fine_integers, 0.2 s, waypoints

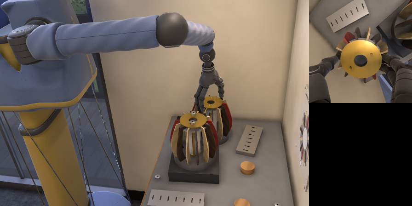R 762 127 224, 5 6 -100, -72 -69 -8, 125, tips 0 -76 177, 15 72 179, -15 72 179. Base. Camera 779 -1311 1071, -19 84 -51, 98 16 -10
76196,12683,22366,-28203,11962,-380,12502,0,-7590,17672,1517,7172,17855,-1517,7152,17853,0,0,0

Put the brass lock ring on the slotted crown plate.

76208,12726,24587,-28235,11974,-368,12350,0,-7386,17672,1517,7150,17853,-1517,7130,17851,1,1,2
